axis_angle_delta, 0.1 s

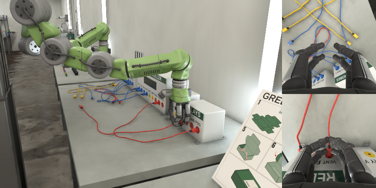R 598 -400 54, 2 0 -100, 0 100 0, 0, tips 18 -5 146, 18 5 147, -18 11 145, -18 -11 146. L 468 372 147, 0 0 -100, 67 74 0, 23, tips 18 19 147, 18 -19 147, -18 -19 147, -18 19 146. Base. Camera 116 -1219 454, 34 89 -29, 93 -36 0

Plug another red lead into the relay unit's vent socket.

right position: 0.2 0.2 0.1; gripper: 1.0; thumb: 0.0 -1.4 0.0; index: 0.0 1.2 -0.2; middle: 0.0 0.7 0.0; ring: 0.0 -0.7 0.0
left position: 0.1 0.0 0.0; rotation: -1.00 -0.02 0.05 0.1; gripper: 2.3; thumb: 0.0 0.1 0.0; index: 0.0 0.0 -0.1; middle: 0.0 0.0 0.0; ring: 0.0 0.0 0.0
base: 0.0 0.0 0.0
